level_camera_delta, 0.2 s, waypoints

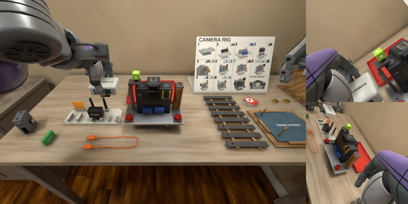R 272 119 199, 0 100 0, -64 0 76, 22, tips 15 21 124, 15 72 125, 6 43 74, -10 40 66. L -134 192 308, -1 98 22, 0 22 -98, 49, tips 15 -13 124, 24 -78 125, 7 -78 125, -10 -42 56. Base. Head 0 40. Camera 439, 0 64 77, 100 0 0

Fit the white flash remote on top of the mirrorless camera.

R500500500500500500501t500500500i500500500m500500500r500500500 L556496514499500500485t502470493i499514497m499515496r500501500 B500500500
